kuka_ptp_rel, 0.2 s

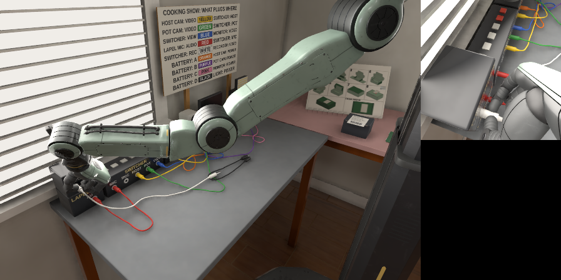R joints -41 48 48 -25 -93 150, 698 392 102, 48 31 -82, -13 -90 -41, 0, tips 22 42 128, 25 68 131, 8 54 76, -14 52 67. Torso joints 665. Base. Camera 25 727 635, 46 -75 -48, -85 -53 1

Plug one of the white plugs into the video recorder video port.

PTP_REL {A1 -0.07, A2 -0.24, A3 0.44, A4 -0.01, A5 -0.20, A6 -0.02}
